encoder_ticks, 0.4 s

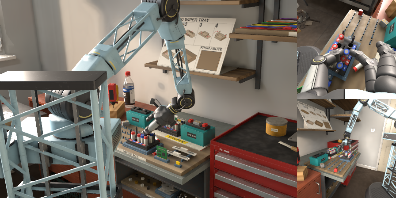R joints 35 54 4 107 54 54 -68, 631 -126 959, 15 72 -68, 98 -19 2, 12, tips 0 -19 175, 30 95 176, 0 16 177, -30 97 176. Torso joints 666. Base. Camera -934 -416 1633, 94 16 -31, 16 -99 -4
2447,2659,2097,3267,2658,2658,1277,12,0,-19,175,30,95,176,0,16,177,-30,97,176,666,0,0,2048

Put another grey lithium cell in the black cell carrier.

2446,2658,2097,3268,2658,2658,1277,14,0,-20,175,30,95,176,0,17,177,-30,97,176,665,0,0,2048
